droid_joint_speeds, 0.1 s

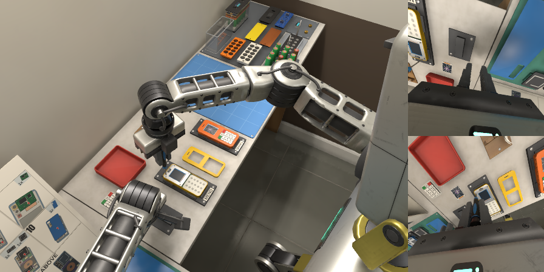R joints 98 0 -90 61 -83 94 68, 503 38 111, 1 0 -100, -13 -99 0, 16. L joints 115 48 -118 117 91 -66 80, 428 177 61, 20 -7 -98, -22 97 -11, 20. Torso joints 304. Base. Camera 160 307 759, 38 -48 -79, -76 -65 3

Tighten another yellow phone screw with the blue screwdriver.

[-0.01, 0.03, 0.05, 0.09, -0.08, -0.01, -2.05, 1.00, 0.00, 0.00, 0.00, 0.01, 0.00, 0.00, 0.00, 0.81, 0.000, 0.000, 0.000, 0.00]
